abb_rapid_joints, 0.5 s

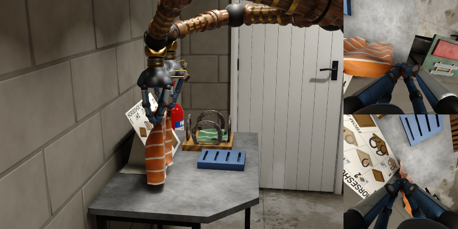R joints 37 91 -97 97 90 -81 -48, 713 -136 300, 0 3 -100, -31 95 3, 3, tips 0 -7 182, 9 4 183, 0 16 179, -13 0 181. L joints 19 109 -119 91 106 -70 34, 713 85 301, -1 16 -99, -87 49 9, 7, tips 0 11 182, 8 -1 183, -1 -16 183, -13 0 182. Torso joints 483. Base. Camera 364 1432 682, 20 -94 -26, -98 -20 -3
T_ROB_R: MoveAbsJ [37.0,90.8,-97.5,96.8,90.3,-80.6,-48.3], vmax, fine, tool0;
T_ROB_R: g_MoveTo 2.8;
T_ROB_R: Set_thumb [0.0,-6.7,182.2];
T_ROB_R: Set_index [9.0,4.2,183.3];
T_ROB_R: Set_middle [0.4,15.8,179.0];
T_ROB_R: Set_ring [-12.8,0.4,181.2];
T_ROB_L: MoveAbsJ [19.4,108.6,-119.1,91.2,106.2,-70.3,33.7], vmax, fine, tool0;
T_ROB_L: g_MoveTo 7.4;
T_ROB_L: Set_thumb [0.0,10.7,181.8];
T_ROB_L: Set_index [7.9,-0.6,182.7];
T_ROB_L: Set_middle [-1.2,-16.3,182.5];
T_ROB_L: Set_ring [-12.9,-0.1,181.8];
Set_torso [483.1];
Set_base [0.0,0.0,0.0];

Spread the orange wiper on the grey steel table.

T_ROB_R: MoveAbsJ [38.0,89.8,-97.2,96.6,90.2,-79.6,-49.6], vmax, fine, tool0;
T_ROB_R: g_MoveTo 0.0;
T_ROB_R: Set_thumb [0.0,6.2,175.5];
T_ROB_R: Set_index [-7.2,-0.4,175.0];
T_ROB_R: Set_middle [0.4,6.2,173.9];
T_ROB_R: Set_ring [2.1,0.4,173.4];
T_ROB_L: MoveAbsJ [12.9,105.7,-120.8,83.4,105.5,-81.7,49.3], vmax, fine, tool0;
T_ROB_L: g_MoveTo 0.0;
T_ROB_L: Set_thumb [0.0,-6.1,172.2];
T_ROB_L: Set_index [-15.9,0.4,170.4];
T_ROB_L: Set_middle [-0.1,8.4,168.5];
T_ROB_L: Set_ring [9.9,-0.3,168.7];
Set_base [-0.1,0.1,0.0];
